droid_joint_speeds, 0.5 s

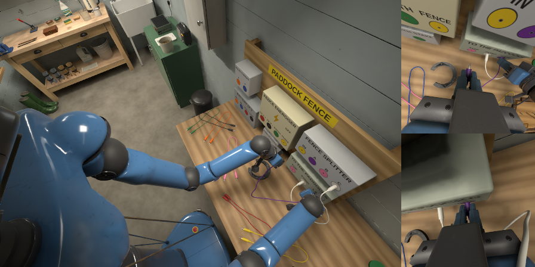R joints -11 32 53 3 -53 13, 719 -84 75, 51 14 -85, -1 -99 -17, 12. L joints -10 22 93 5 -87 13, 644 100 197, 44 -16 -88, -1 -98 18, 11. Torso joints 803. Base. Camera 277 -117 1024, 12 55 -83, 89 -42 -15

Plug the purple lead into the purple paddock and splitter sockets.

[0.00, -0.03, 0.05, 0.01, -0.05, -0.01, 1.00, 0.00, 0.00, 0.01, 0.00, 0.00, 0.00, 1.00, 0.000, 0.001, 0.000, 0.000]
